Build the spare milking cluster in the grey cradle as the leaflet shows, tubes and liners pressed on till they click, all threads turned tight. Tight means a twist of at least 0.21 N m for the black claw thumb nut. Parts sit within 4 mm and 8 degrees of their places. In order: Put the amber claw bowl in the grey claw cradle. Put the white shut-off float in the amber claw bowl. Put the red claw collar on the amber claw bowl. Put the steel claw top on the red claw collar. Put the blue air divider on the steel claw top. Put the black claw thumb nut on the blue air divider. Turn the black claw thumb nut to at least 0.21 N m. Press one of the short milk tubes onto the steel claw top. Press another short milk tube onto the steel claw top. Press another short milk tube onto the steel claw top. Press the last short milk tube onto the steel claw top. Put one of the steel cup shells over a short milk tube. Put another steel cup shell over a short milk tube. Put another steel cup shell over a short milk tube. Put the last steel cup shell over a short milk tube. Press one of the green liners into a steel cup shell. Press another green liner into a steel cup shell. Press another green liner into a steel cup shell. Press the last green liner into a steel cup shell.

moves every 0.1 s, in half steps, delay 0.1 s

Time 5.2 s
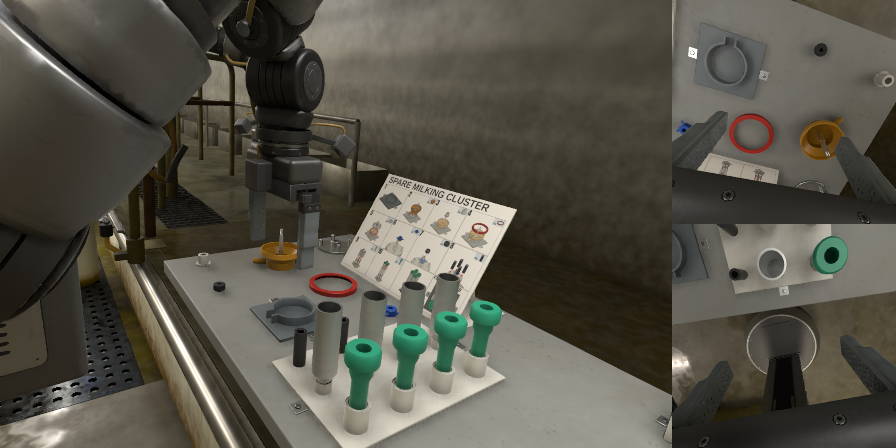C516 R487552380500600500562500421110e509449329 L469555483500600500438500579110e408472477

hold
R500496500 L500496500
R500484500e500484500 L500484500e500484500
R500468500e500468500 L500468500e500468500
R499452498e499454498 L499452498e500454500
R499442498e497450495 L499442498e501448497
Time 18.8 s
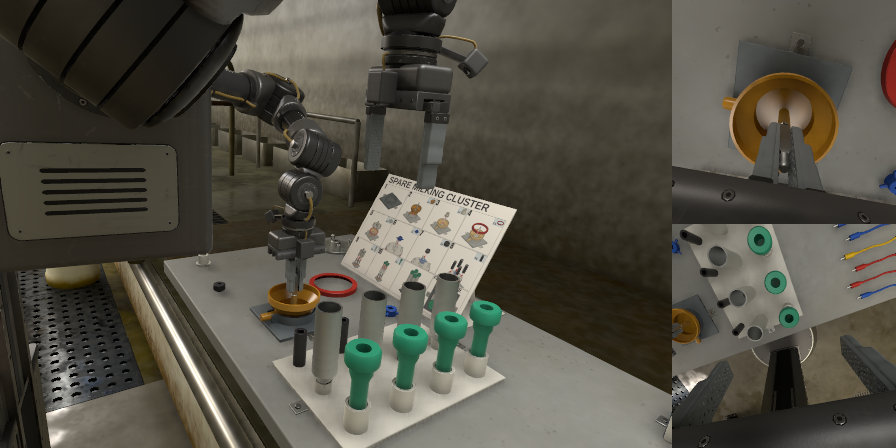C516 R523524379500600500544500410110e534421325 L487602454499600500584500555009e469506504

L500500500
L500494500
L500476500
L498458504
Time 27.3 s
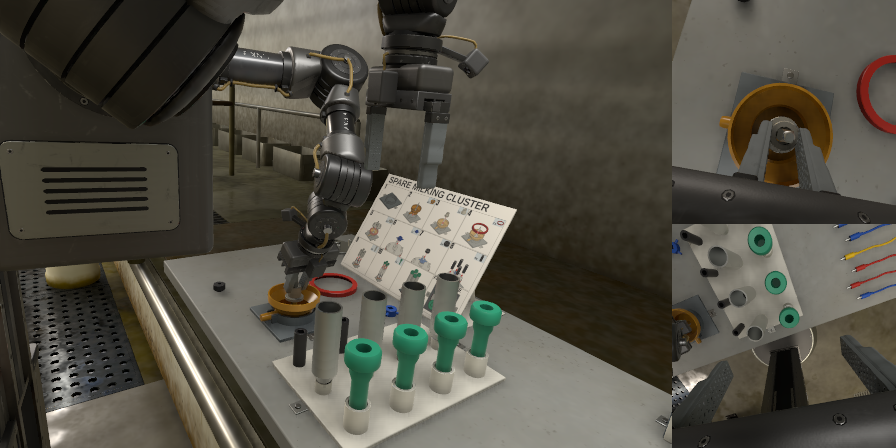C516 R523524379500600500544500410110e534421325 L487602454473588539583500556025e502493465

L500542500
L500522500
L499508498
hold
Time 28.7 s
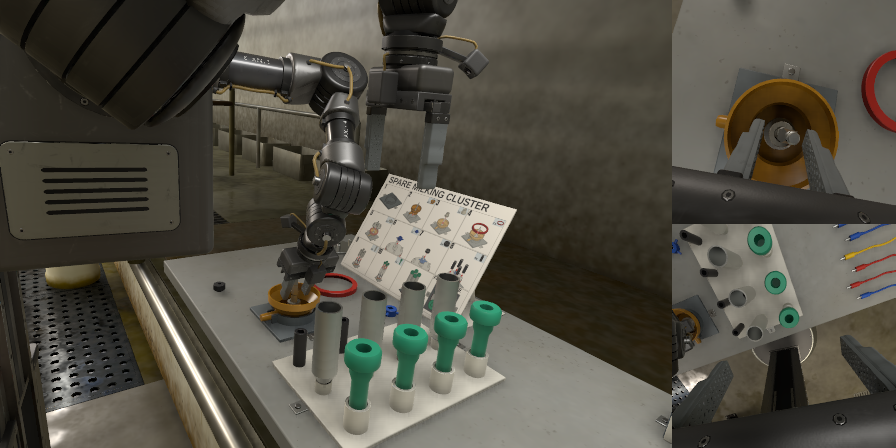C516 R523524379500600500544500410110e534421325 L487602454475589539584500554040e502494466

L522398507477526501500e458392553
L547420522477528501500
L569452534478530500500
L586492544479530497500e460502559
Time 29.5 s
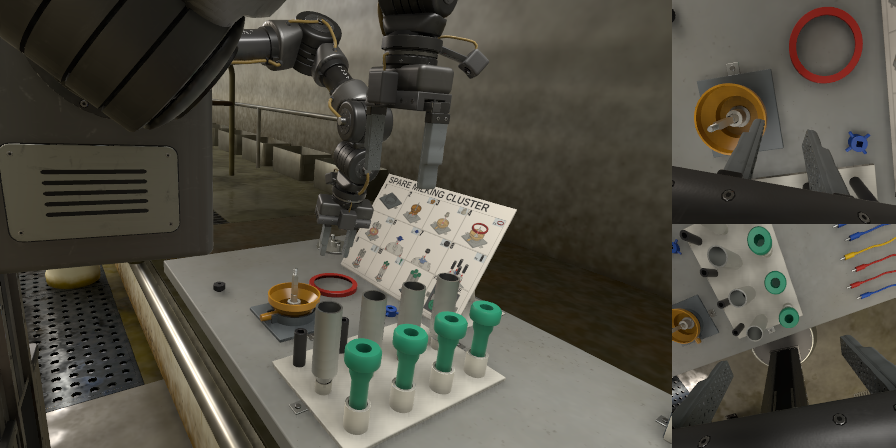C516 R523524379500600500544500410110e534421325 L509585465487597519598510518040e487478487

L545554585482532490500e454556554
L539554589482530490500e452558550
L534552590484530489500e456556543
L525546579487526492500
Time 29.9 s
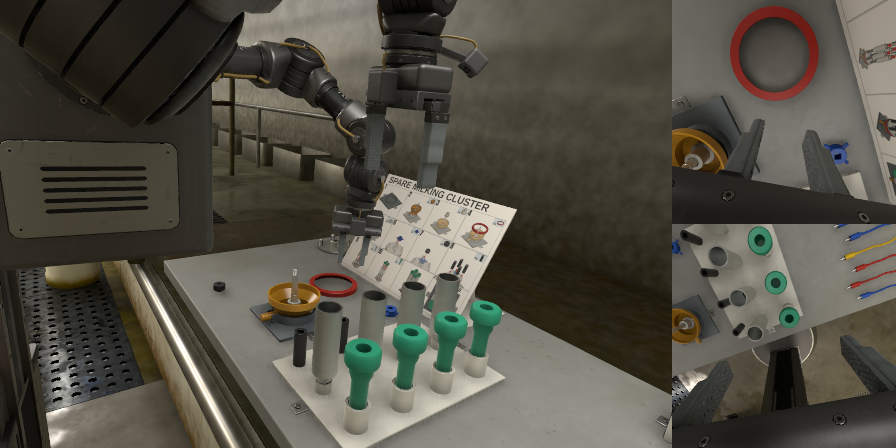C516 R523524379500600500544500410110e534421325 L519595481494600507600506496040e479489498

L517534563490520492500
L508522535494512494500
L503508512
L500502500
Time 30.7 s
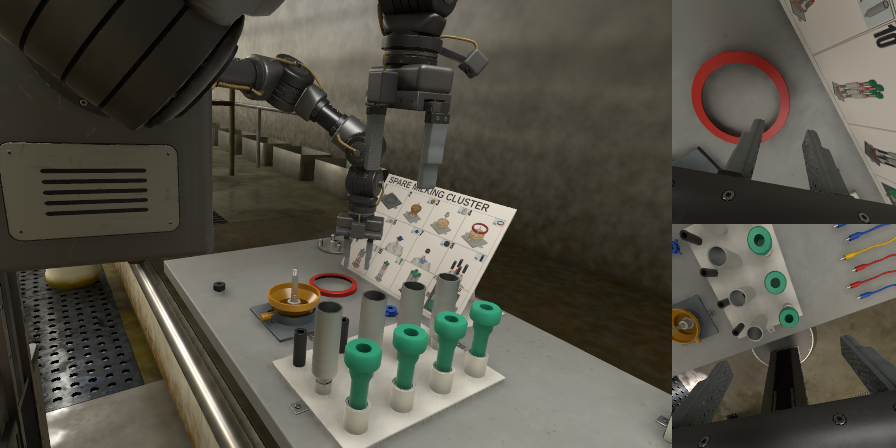C516 R523524379500600500544500410110e534421325 L523602494500600500598500481040e474496502

L500582500
L500566500
L500540500
hold
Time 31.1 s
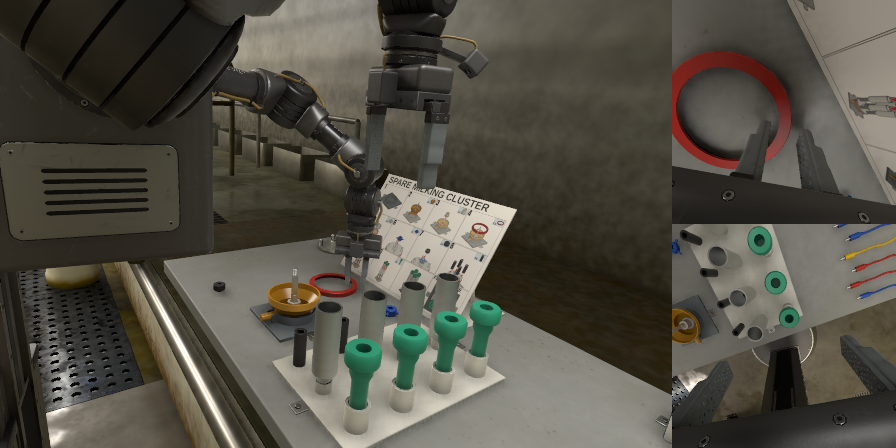C516 R523524379500600500544500410110e534421325 L523616494500600499598500481028e476506499

hold
hold
hold
L500500500501500502472
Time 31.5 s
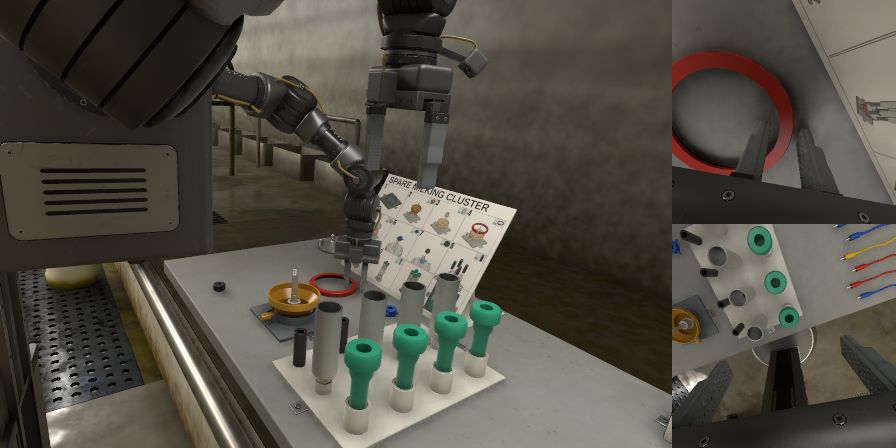C516 R523524379500600500544500410110e534421325 L523618494500600500598500480028e476507498

hold
hold
hold
hold
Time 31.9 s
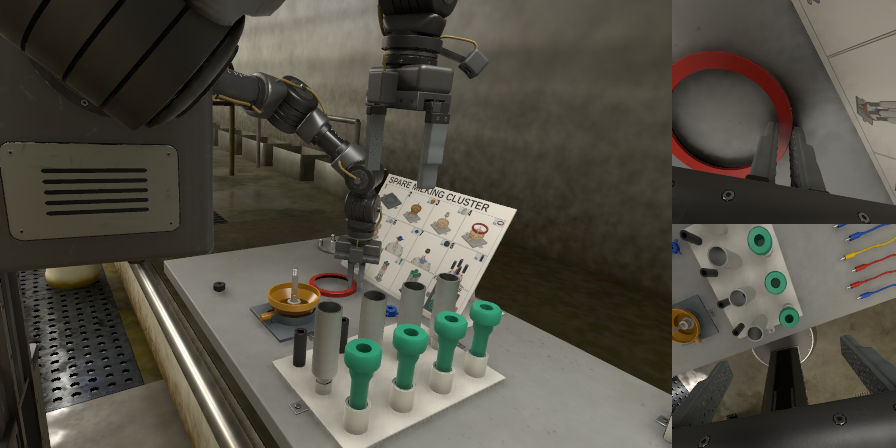C516 R523524379500600500544500410110e534421325 L523618494500600500598501480012e477507498

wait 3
L500498500
L500496500
L500482500500498500500
L499460498500496500500
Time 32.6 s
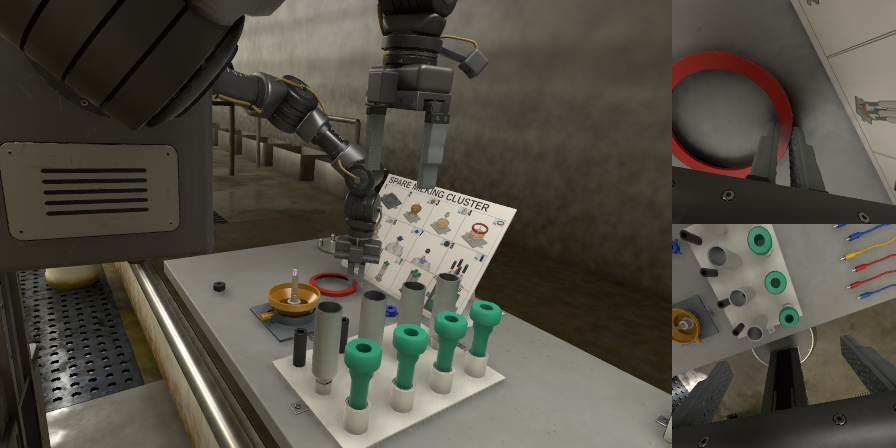C516 R523524379500600500544500410110e534421325 L523617494500600500598500481012e476507498

L497434495500490500500
L493412485500486500500
L485404474500482500500
L477406460500482500500
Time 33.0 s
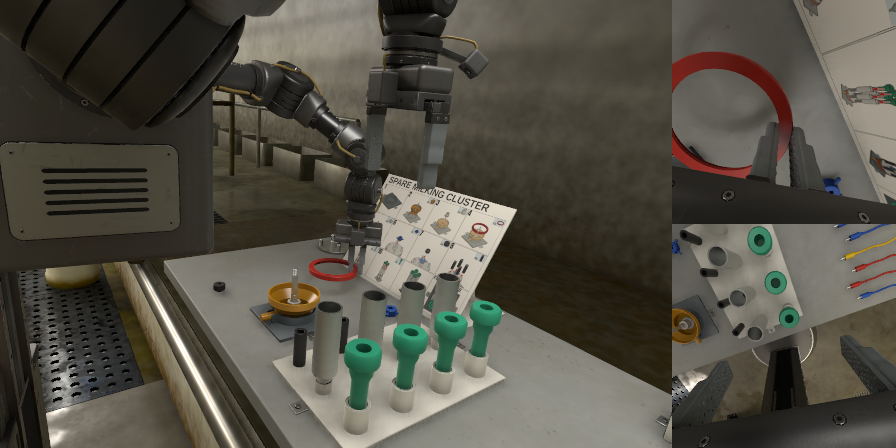C516 R523524379500600500544500410110e534421325 L522601492500600501599500489012e472496503

L468416447498482501500
L462430434498482501500
L457446423498480501500
L452462414498480501500e499480498
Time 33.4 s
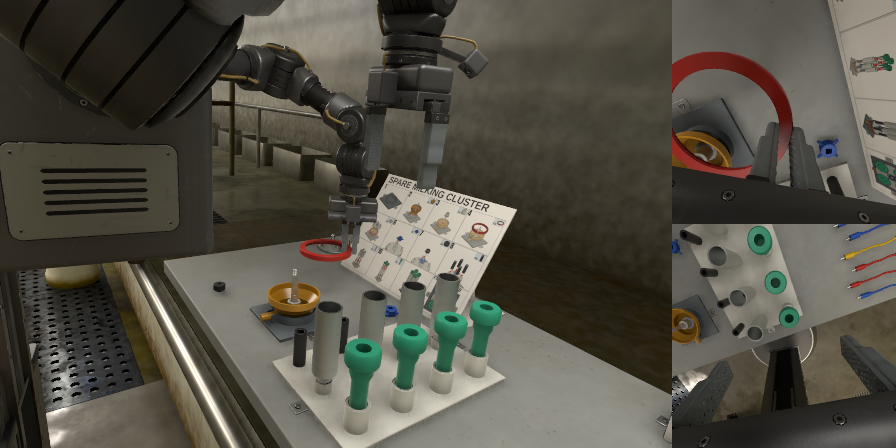C516 R523524379500600500544500410110e534421325 L516588482501600500600499501012e468489506

L449476409498480501500e509486492
L447490408498482501500
L452500414498484501500
L459506429499486503500
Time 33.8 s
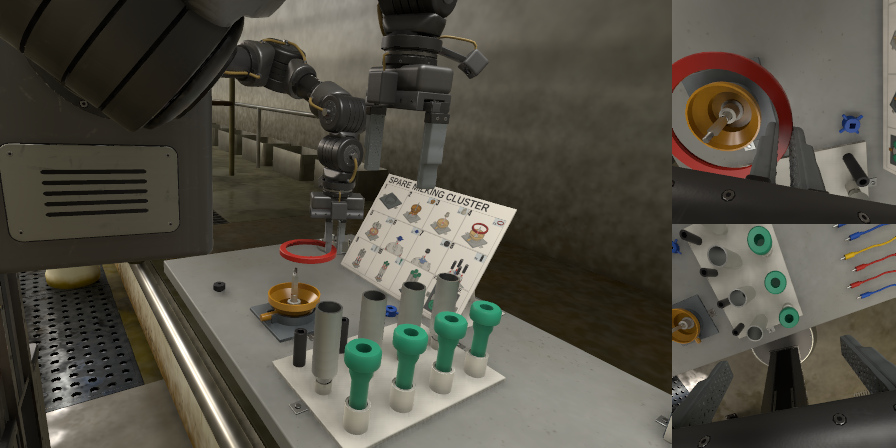C516 R523524379500600500544500410110e534421325 L506584464501600500599499514012e469487505

L472508454499490503500
L488504477
hold
hold
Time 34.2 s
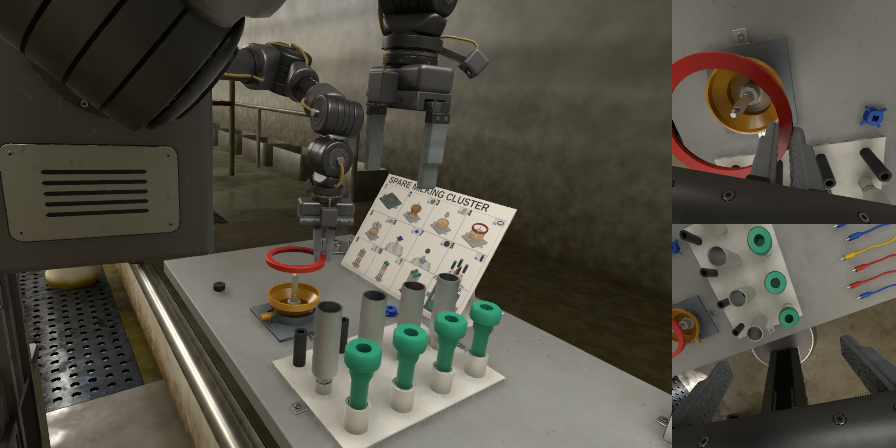C516 R523524379500600500544500410110e534421325 L501585456500600500598500519012e473489503

hold
L500530500
L500558500502500499500
L500566500
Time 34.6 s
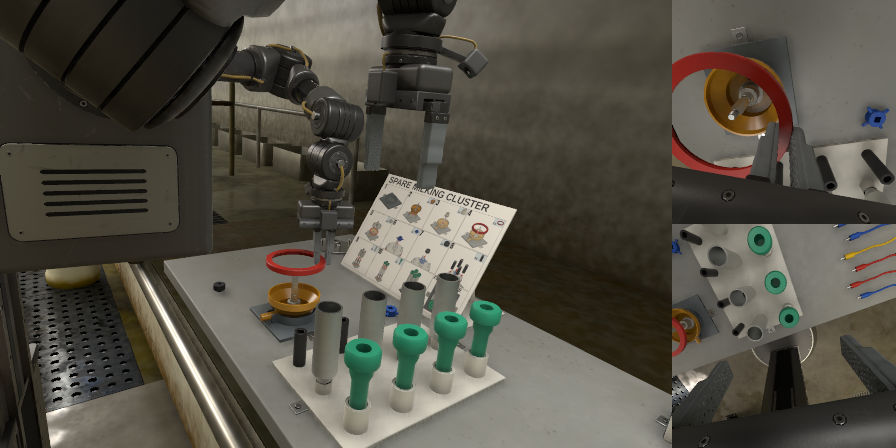C516 R523524379500600500544500410110e534421325 L501588456499600500598501519012e473490502

L501554502
L500540500499500498500
L500532500
L498530501e501518497
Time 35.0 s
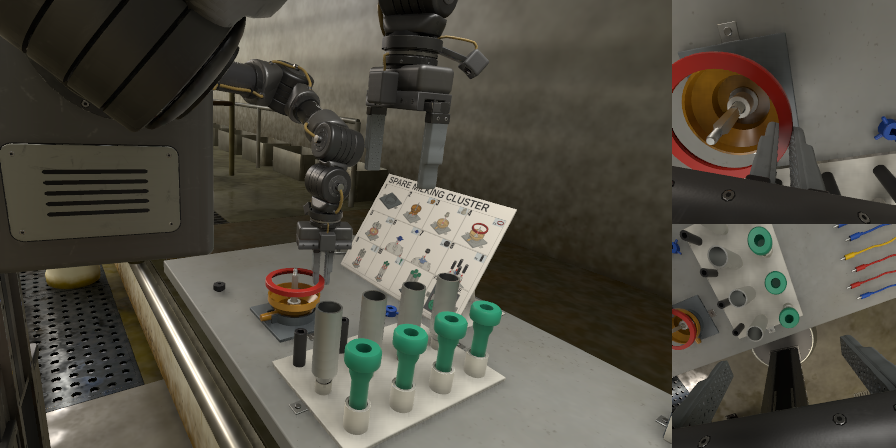C516 R523524379500600500544500410110e534421325 L501598456500600500598500519012e474499502

L500528500
L499528498
L500526500
L500518500
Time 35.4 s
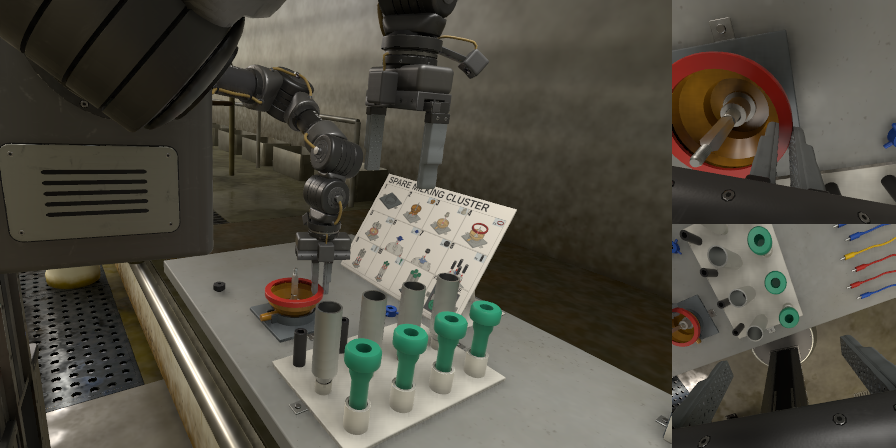C516 R523524379500600500544500410110e534421325 L501604456500600500598500519012e474502501

hold
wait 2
L499504498500500500500
hold
hold
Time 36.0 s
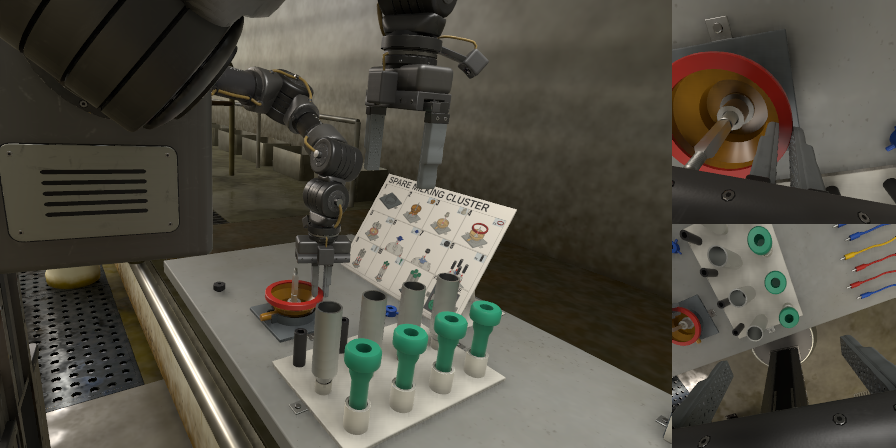C516 R523524379500600500544500410110e534421325 L501605456501600500598499519012e474504501

L500504500500500500530
L500502500
L500500500
L500492500
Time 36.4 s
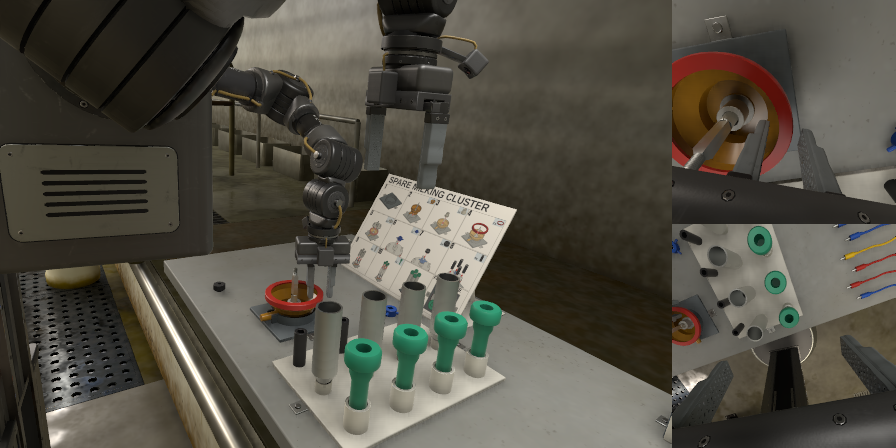C516 R523524379500600500544500410110e534421325 L501606456501600500598499519038e474504501

L500474500
L500454507502504499500
L503444538507512496500
L507448577510518493500
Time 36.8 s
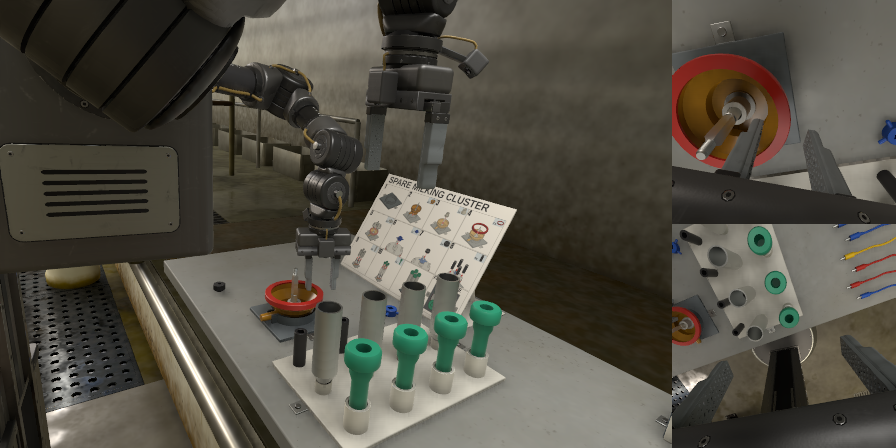C516 R523524379500600500544500410110e534421325 L501598459502600502599498516042e472499503

L509470606513522494500e450458537
L508492619513522494500
L508506623513524494500
L509508625516524495500
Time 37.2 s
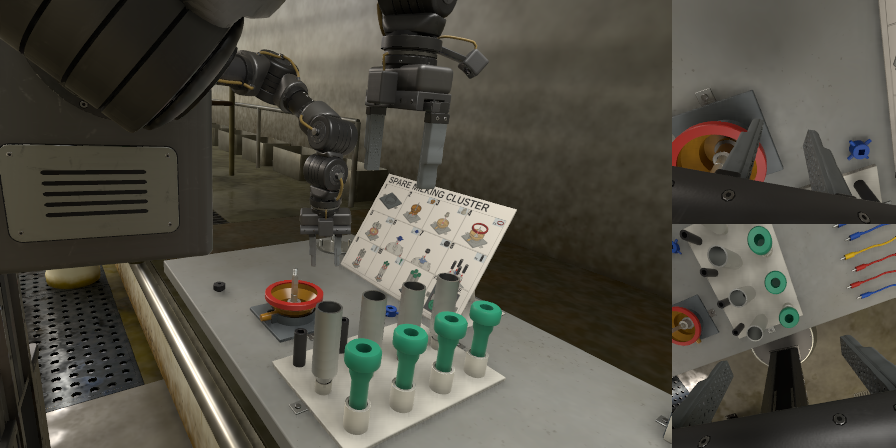C516 R523524379500600500544500410110e534421325 L503595481507599509600493500042e461493510

L509508625516524495500
L509508625516522495500e453494523
L509508625516522495500
L511508624517524496500
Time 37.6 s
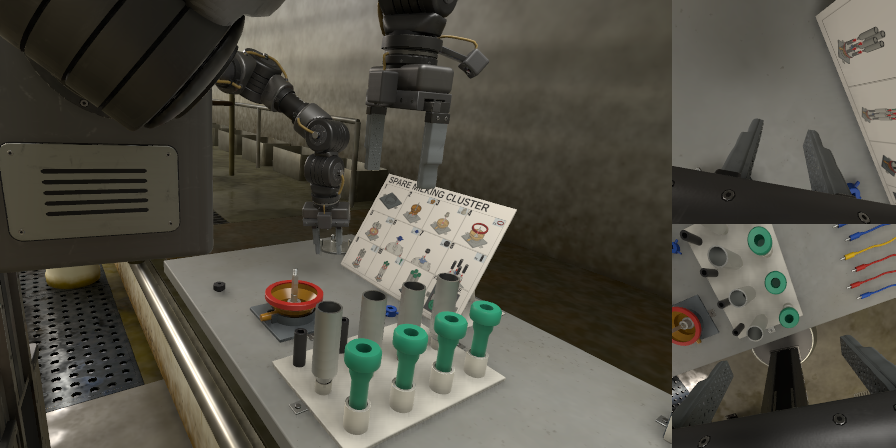C516 R523524379500600500544500410110e534421325 L505596506513598518598490484042e452492515

L510508622517524496500e459518514
L511506624517522496500e464520514
Re499502498 L510508622517522496500
L510506622518522498500e488516503
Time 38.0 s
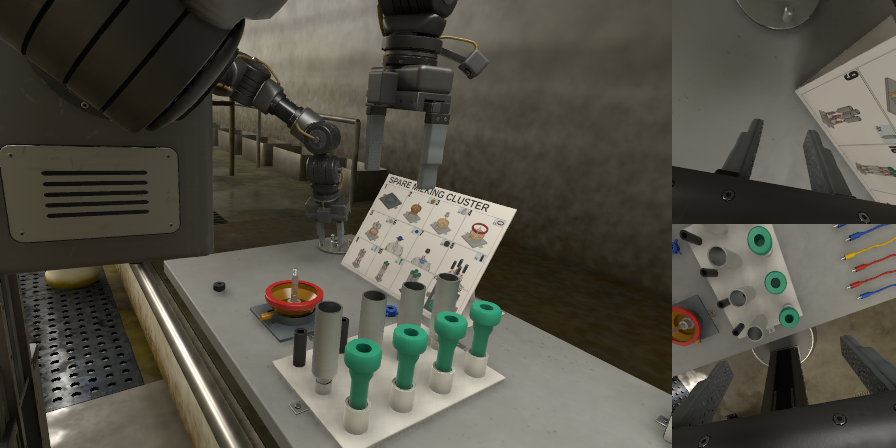C516 R523525379500600500544500410110e533422324 L507598530518595526594491468042e446495517

L510504622518522498500e488526503
L510508622518522498500
L510508622518522498500
L511506619519522500500
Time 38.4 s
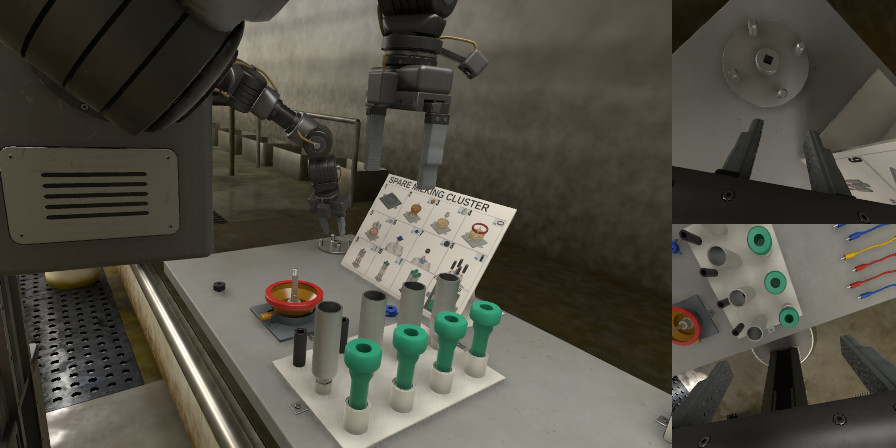C516 R523524379500600500544500410110e534422325 L509599552522592532589494455042e444499517

L510504603516518499500e518538491
L509504580512514500500e518536488
L505504544507508500500e513522491
L504502517
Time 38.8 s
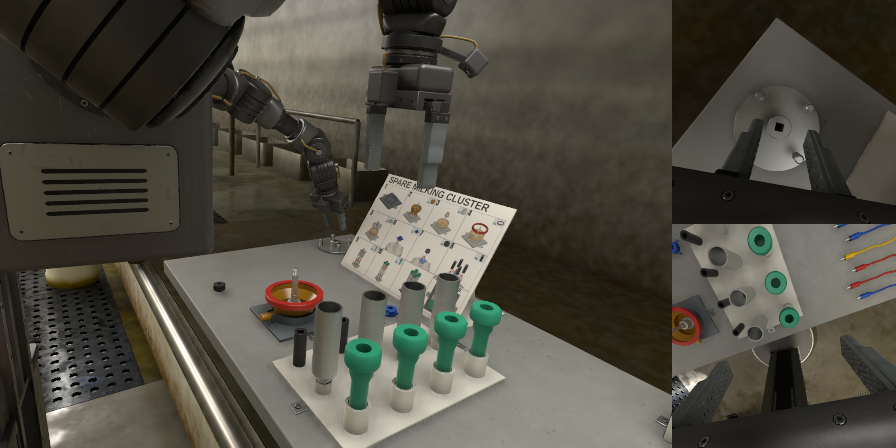C516 R523524379500600500544500410110e534421325 L511600572526589538583500444042e448506515

hold
hold
hold
hold
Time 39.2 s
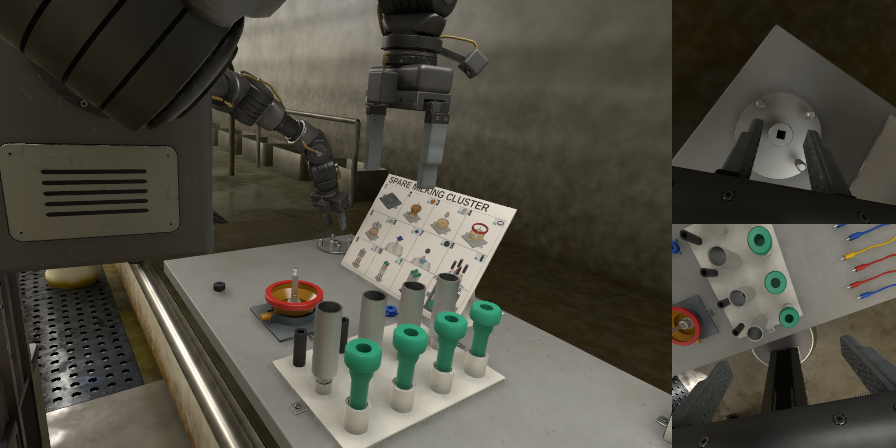C516 R523524379500600500544500410110e534421325 L511600572526588539583500444042e449506515

L501534497
L502564496500502500500
L502576496
L502562499
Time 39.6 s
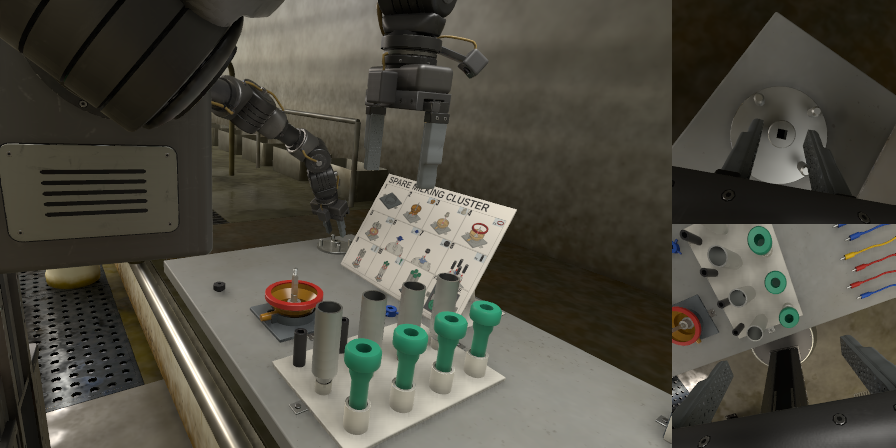C516 R523524379500600500544500410110e534421325 L511610571527588538582500443042e452514512

L500538500
hold
hold
hold
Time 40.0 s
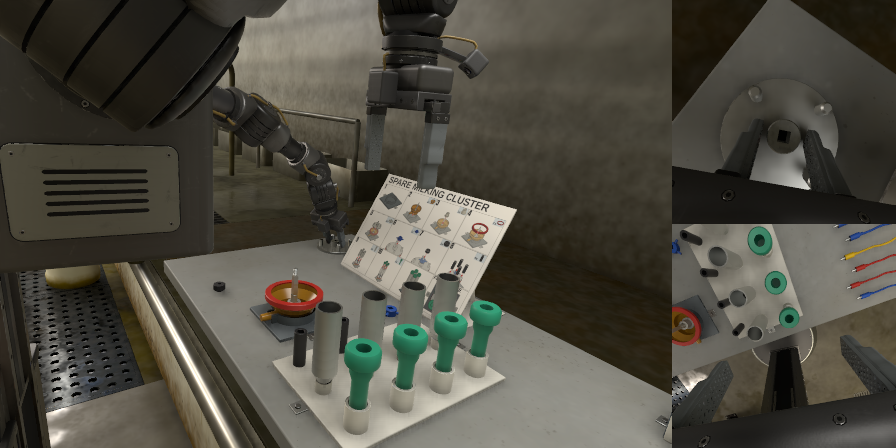C516 R523524379500600500544500410110e534421325 L511615571527588538582500443042e454518510

L500500500
hold
L500500500500500500478
hold
hold
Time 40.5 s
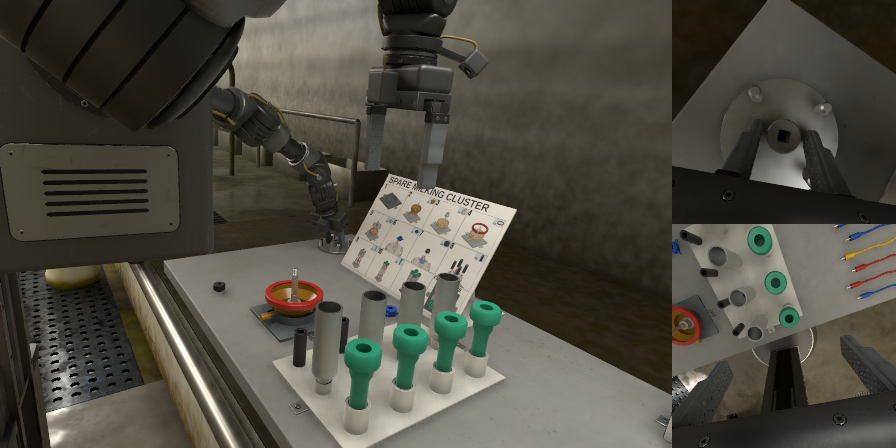C516 R523524379500600500544500410110e534421325 L511615571527588538582500443040e454518510

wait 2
L500500500
L500498500
L500496500
L498480497500496500500
L496454491498490501500
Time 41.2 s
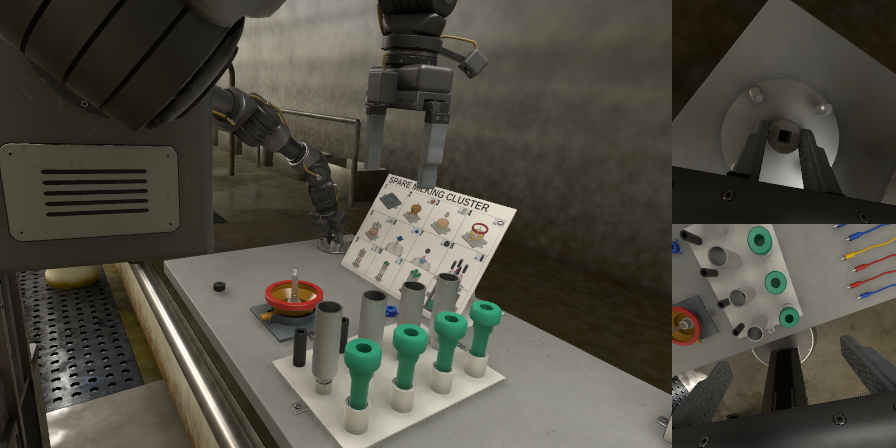C516 R523524379500600500544500410110e534421325 L511615572527588538582500443031e454518510

L490432470496482500500
L479426442494474502500
L470428417494470502500
L466440403494468502500e459444522
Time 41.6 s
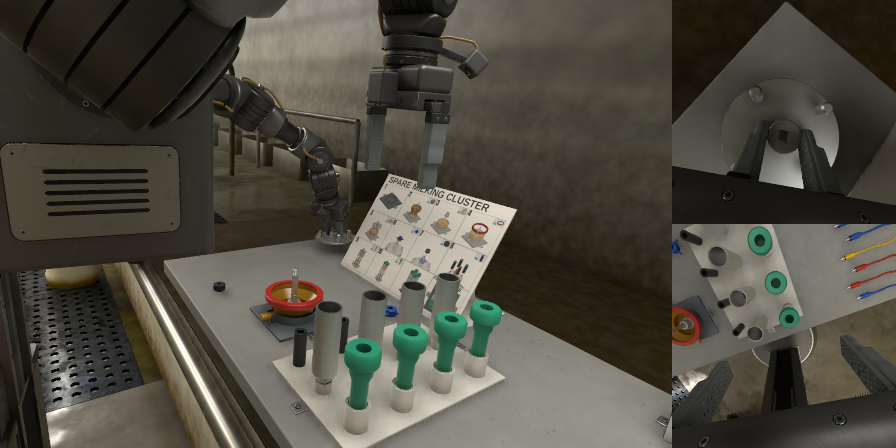C516 R523524379500600500544500410110e534421325 L509604566522589539588499453031e448508515

L463450398494466502500e471454514
L463456395494464502500
L466456393495464503500
L470458391495466503500
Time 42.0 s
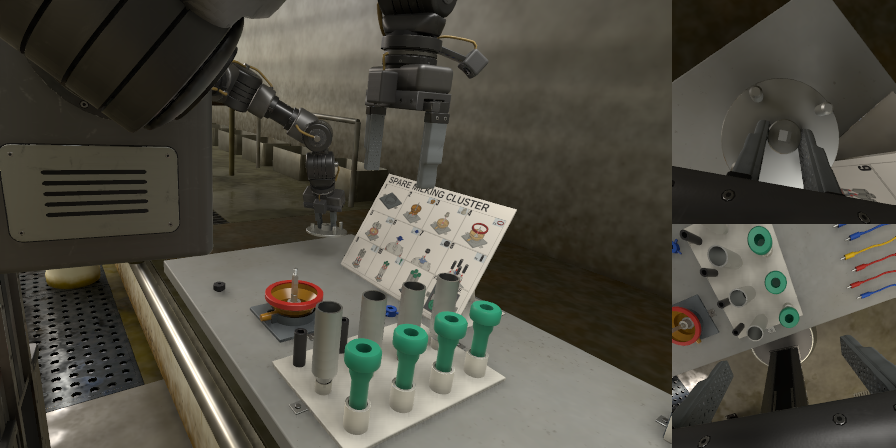C516 R523524379500600500544500410110e534421325 L502594547512591540597498474031e441498518

L478460388497466502500e537470491
Re500498500 L483466385499464503500e564458480
L490470385499464503500e590444466
L496474383500464504500e603440453
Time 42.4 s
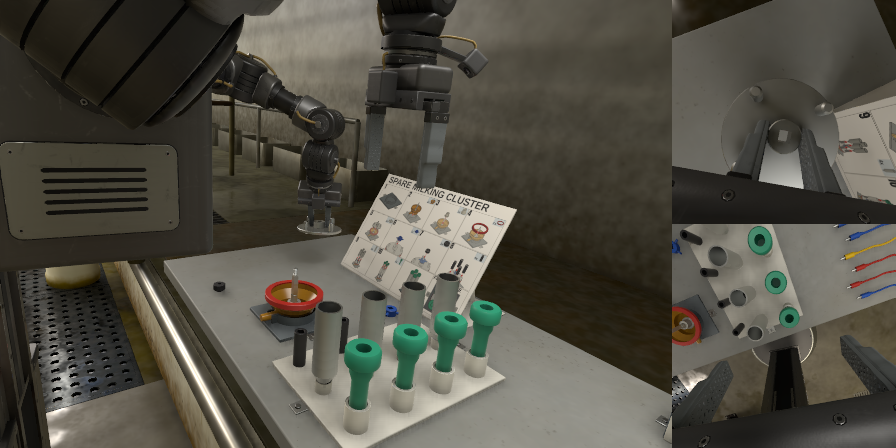C516 R523524379500600500544500410110e534421325 L497586523501592540600499500031e451490515

L502478382502464503500e611440440
L505482380502464503500e621440419
L511486381504464502500e614452414
L518488384504464502500e607468407
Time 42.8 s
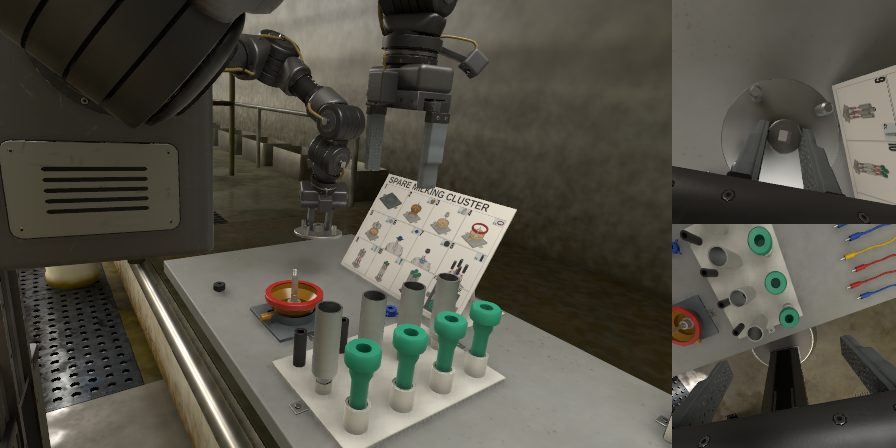C516 R523524379500600500544500410110e534421325 L497582503492591540598500521031e468481506

L522490383505464504500e603476398
L524494382505466504500e598476386
L523494392507468503500e580490396
L521494408506474501500e559496414
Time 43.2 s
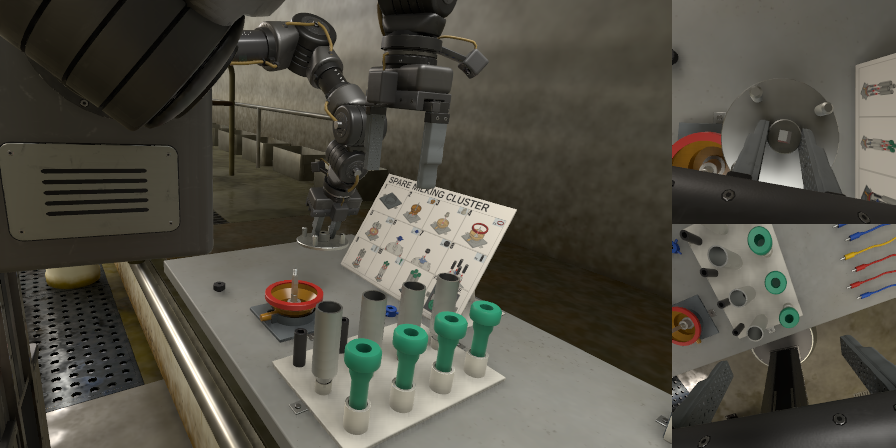C516 R523524379500600500544500410110e534421325 L501580481480590540590501543031e488476486

L512496437504482502500e537498440
L504498469e519494466
hold
hold
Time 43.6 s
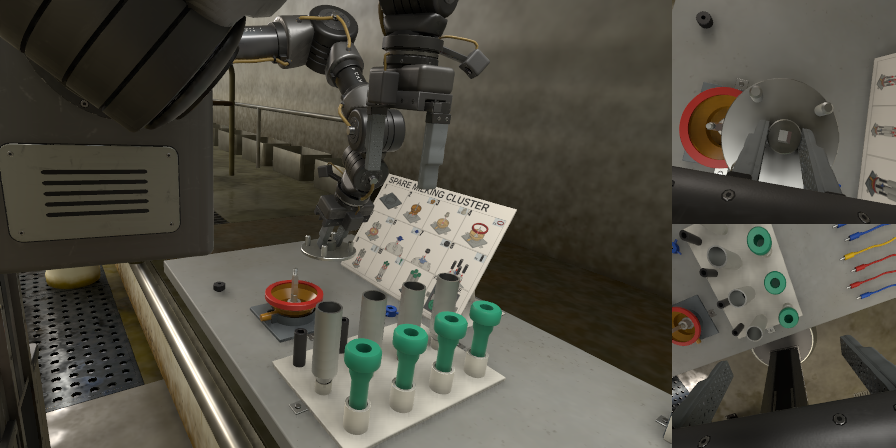C516 R523524379500600500544500410110e534421325 L504579467474588540584500555031e496475473

hold
L474498479
L448496457502500499500
L432498446
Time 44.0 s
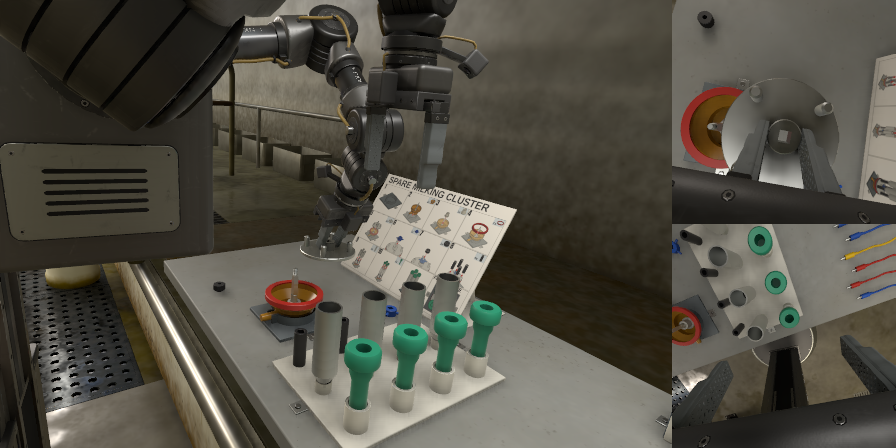C516 R523524379500600500544500410110e534421325 L502580466474588539584500555031e496475473

L434498450e512496478
L449500462e511494476
L467502474e509498485
L480510484e506512491
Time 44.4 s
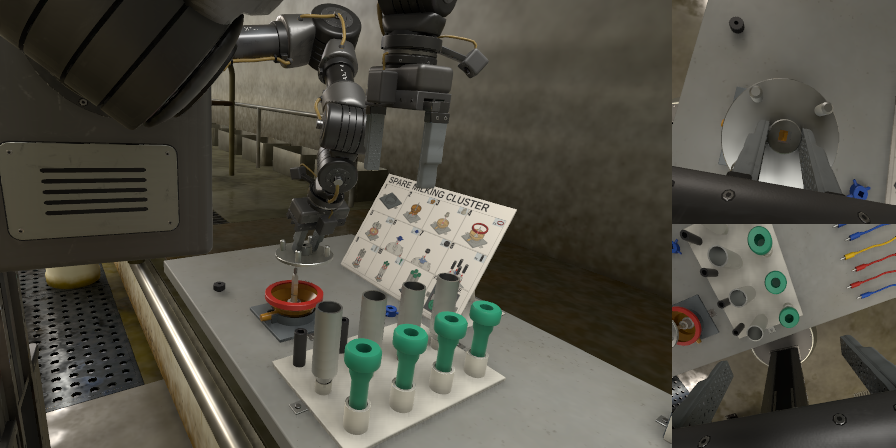C516 R523524379500600500544500410110e534421325 L490580457475588540584499555031e498474469

L488518489e507518493
L493526493e507526496
L498526497e506524498
L500528500e506522498
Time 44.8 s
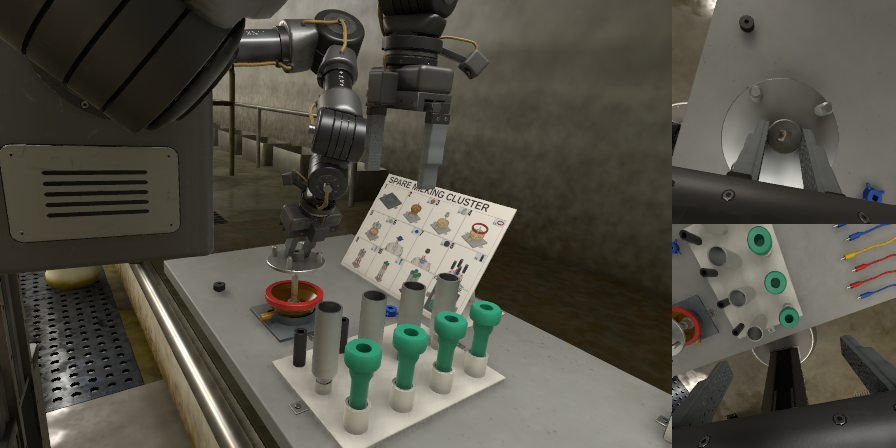C516 R523524379500600500544500410110e534421325 L487583454474588540584500555031e500478468

L500528500
L500530500
L500530500
L498538501
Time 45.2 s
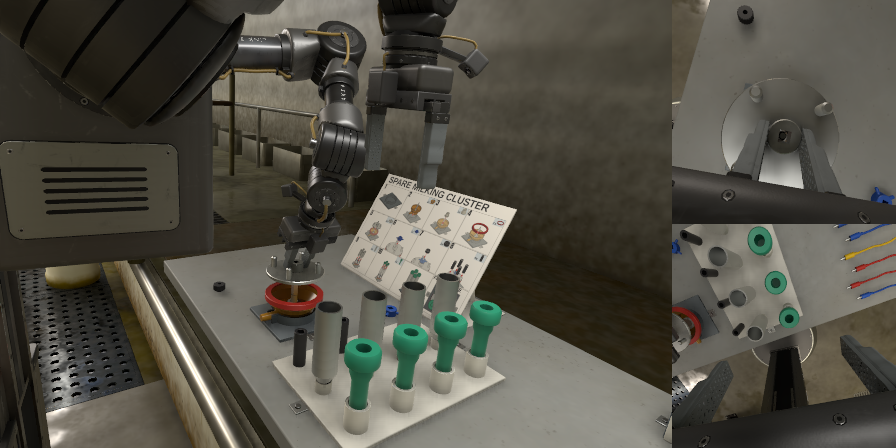C516 R523524379500600500544500410110e534421325 L487589454474588540584500555031e501483467

L499546498
L499542498
L500532500
L500516500
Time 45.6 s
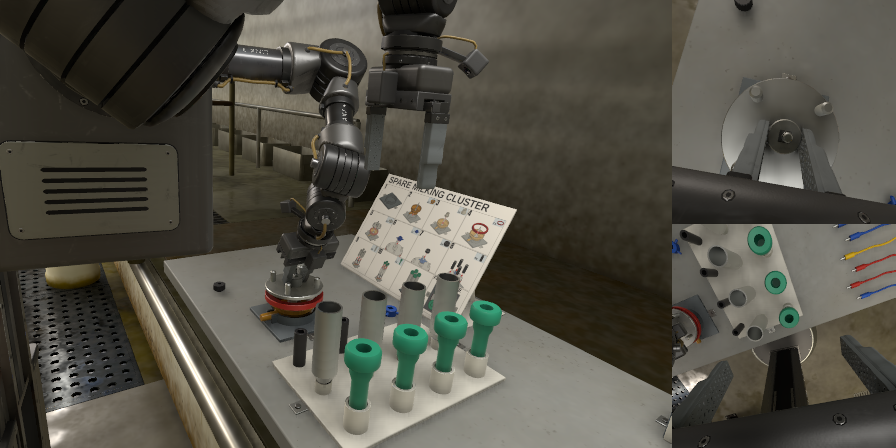C516 R523524379500600500544500410110e534421325 L487597454474588540584500555031e502491466

hold
hold
hold
hold
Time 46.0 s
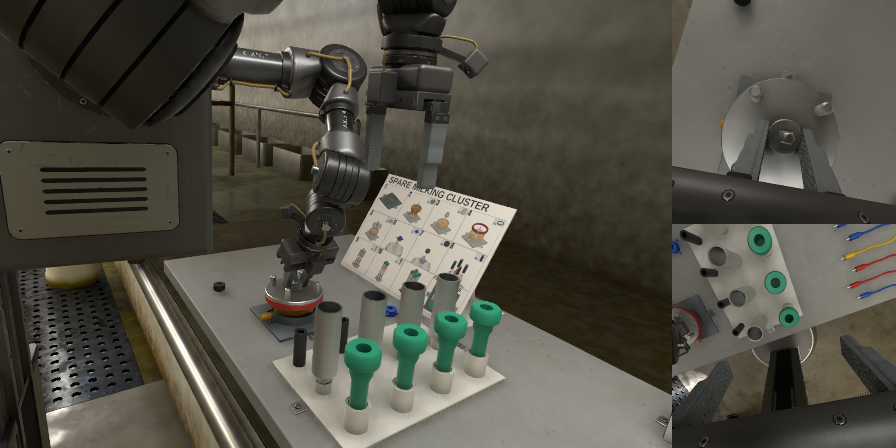C516 R523524379500600500544500410110e534421325 L487599454474588540584500555031e502493466

L500502500499500498511
L500500500
hold
L500494500
L500476500
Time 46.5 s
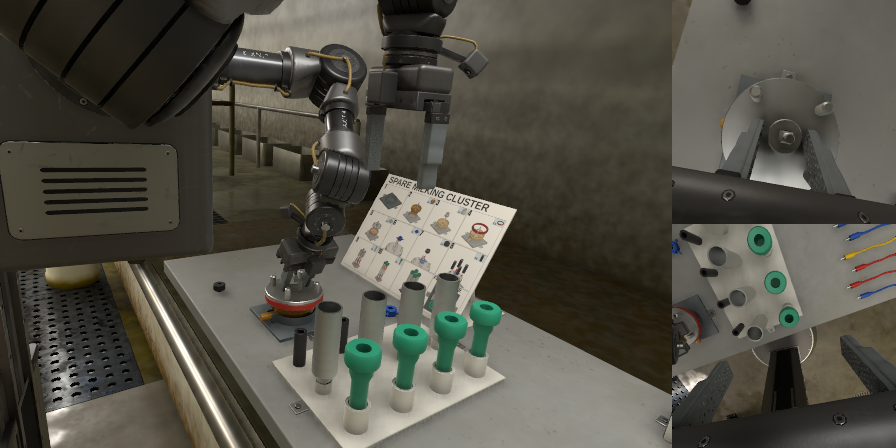C516 R523524379500600500544500410110e534421325 L487599454475588540584499555042e501493467

L500452500
L507422500493504497500e485418521
L517404501485508495500
L542404506481510493500
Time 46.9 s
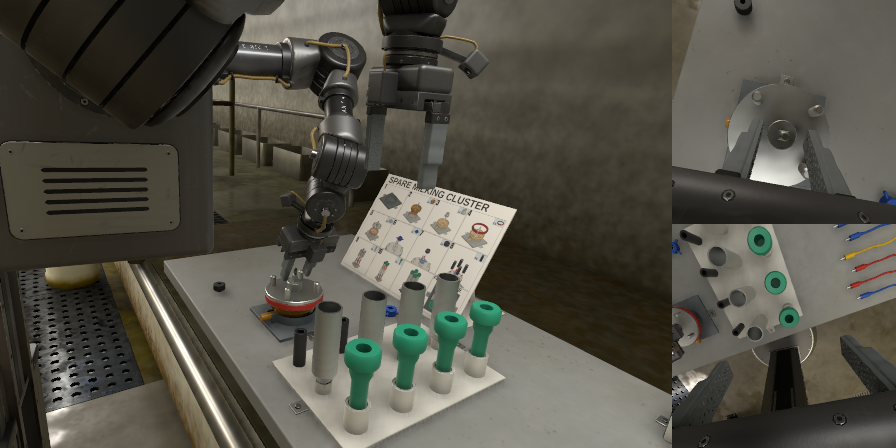C516 R523524379500600500544500410110e534421325 L487591454476589538584500554042e500485468

L568426513478510493500
L592468521478510493500
L608508523478510493500
L611538524480512491500
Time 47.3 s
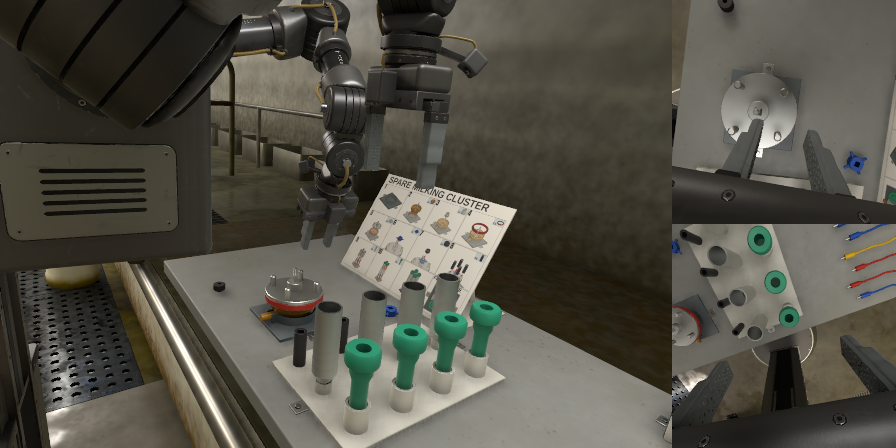C516 R523524379500600500544500410110e534421325 L499576456483595527588502548042e492469478

L607554521481512489500e498560523
L600564521481512489500
L594572520481512489500
L594578520482512488500e508578502
